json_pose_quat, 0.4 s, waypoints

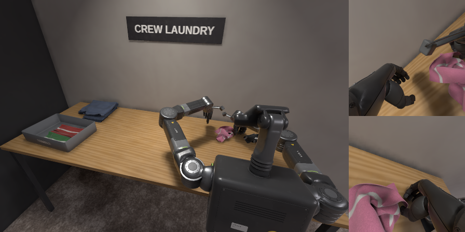R 719 -22 17, 1 0 -100, 88 -48 1, 23, tips 16 29 123, 21 67 125, 4 68 125, -13 67 122, -28 70 110. L 693 198 112, 7 -1 -100, -99 12 -7, 45, tips 15 -17 125, 21 -77 126, 4 -77 126, -13 -77 122, -28 -79 109. Base. Camera -371 187 733, 84 22 -50, 27 -96 2
{"right": {"position": [0.719, -0.022, 0.017], "rotation": [0.005, 0.860, 0.510, 0.004], "gripper": 0.023, "thumb": [0.016, 0.029, 0.123], "index": [0.021, 0.067, 0.125], "middle": [0.004, 0.068, 0.125], "ring": [-0.013, 0.067, 0.122], "little": [-0.028, 0.070, 0.110]}, "left": {"position": [0.693, 0.198, 0.112], "rotation": [0.024, -0.664, 0.747, -0.027], "gripper": 0.045, "thumb": [0.015, -0.017, 0.125], "index": [0.021, -0.077, 0.126], "middle": [0.004, -0.077, 0.126], "ring": [-0.013, -0.077, 0.122], "little": [-0.028, -0.079, 0.109]}, "base": [0.000, 0.000, 0.000]}

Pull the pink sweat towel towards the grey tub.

{"right": {"position": [0.722, -0.018, 0.018], "gripper": 0.017, "thumb": [0.015, 0.031, 0.125], "index": [0.021, 0.063, 0.125], "middle": [0.004, 0.063, 0.125], "ring": [-0.013, 0.062, 0.122], "little": [-0.027, 0.064, 0.110]}, "left": {"position": [0.693, 0.198, 0.113], "index": [0.021, -0.076, 0.126]}}
